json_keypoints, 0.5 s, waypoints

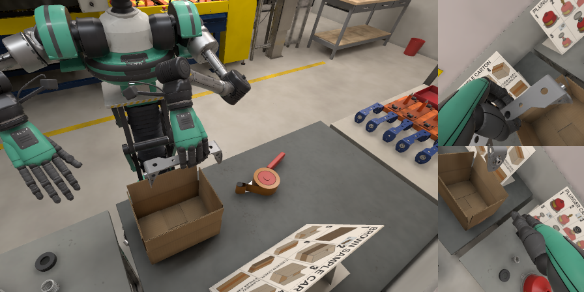R 408 -274 322, -19 -9 -98, 89 41 -21, 29, tips 55 104 74, 27 143 97, 4 153 102, -18 147 95, -39 122 86. L 520 32 346, -1 0 -100, -100 0 1, 7, tips 15 -33 124, 21 -57 125, 4 -53 124, -13 -54 121, -28 -64 109. Base. Camera 904 -70 796, -63 33 -70, 40 91 7
{"right": {"points": [431.0, -263.4, 438.8, 386.5, -284.1, 326.6, 429.9, -264.0, 316.4], "thumb": [55.2, 104.3, 74.2], "index": [26.7, 143.4, 96.7], "middle": [4.5, 153.1, 102.0], "ring": [-18.4, 147.1, 95.1], "little": [-39.3, 122.4, 85.7]}, "left": {"points": [520.9, 31.5, 465.6, 506.2, 31.9, 345.7, 533.2, 31.8, 345.5], "thumb": [15.4, -32.9, 124.4], "index": [21.2, -57.1, 124.7], "middle": [4.0, -52.8, 124.4], "ring": [-12.8, -54.2, 121.4], "little": [-28.3, -63.5, 109.1]}, "base": [0.0, 0.0, 0.000]}

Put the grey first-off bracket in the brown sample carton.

{"right": {"points": [429.0, -259.9, 439.6, 384.7, -281.0, 327.4, 428.2, -260.9, 317.2], "thumb": [55.2, 104.1, 74.5], "index": [26.7, 142.7, 97.6], "middle": [4.2, 152.2, 102.6], "ring": [-18.3, 147.3, 95.1], "little": [-39.2, 121.8, 86.3]}, "left": {"points": [519.3, 34.2, 466.6, 508.7, 34.8, 346.7, 528.7, 34.5, 346.6], "thumb": [15.0, -38.2, 123.2], "index": [21.0, -53.6, 123.7], "middle": [4.1, -52.4, 124.4], "ring": [-12.4, -52.9, 121.1], "little": [-28.3, -63.2, 109.1]}, "base": [24.3, -47.2, 0.103]}
